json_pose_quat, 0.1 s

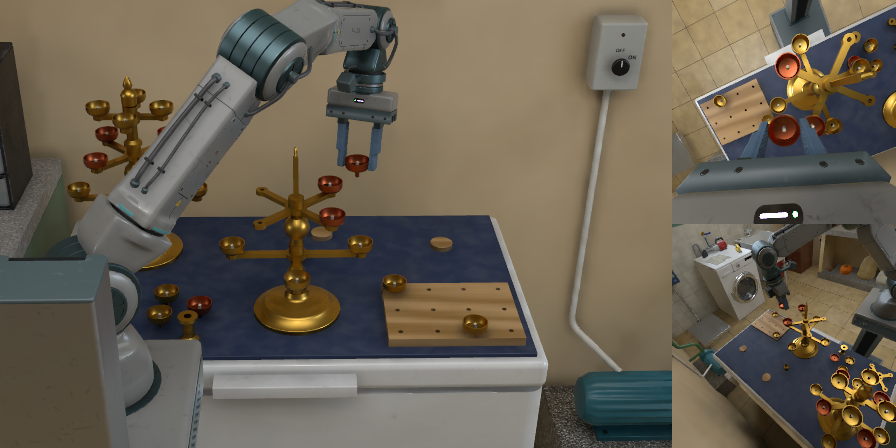R 463 -377 295, -20 8 -98, 33 94 1, 43. Base. Camera -1047 -278 1019, 87 -4 -49, -4 -100 1
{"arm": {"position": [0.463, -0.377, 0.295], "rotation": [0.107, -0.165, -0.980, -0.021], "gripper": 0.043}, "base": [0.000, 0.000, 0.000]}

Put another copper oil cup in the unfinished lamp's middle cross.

{"arm": {"position": [0.483, -0.331, 0.312], "rotation": [0.108, -0.089, -0.990, -0.012], "gripper": 0.033}}
